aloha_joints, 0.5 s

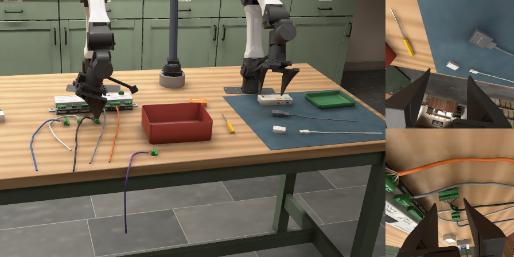R joints 7 8 114 57 109 87, 357 -276 36, 6 -33 -94, 98 18 0, 54. L joints -5 -20 127 43 84 0, 327 304 107, 51 -6 -86, -3 100 -9, 75. Camera 1971 -198 762, -89 13 -43, 12 99 6
[-0.083, -0.353, 2.219, 0.742, 1.467, 0.001, 1.00, 0.130, 0.141, 1.996, 0.991, 1.907, 1.521, 0.72]

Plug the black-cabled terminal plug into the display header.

[-0.083, -0.353, 2.219, 0.742, 1.467, 0.001, 1.00, 0.112, 0.166, 2.043, 0.917, 1.897, 1.504, 0.61]
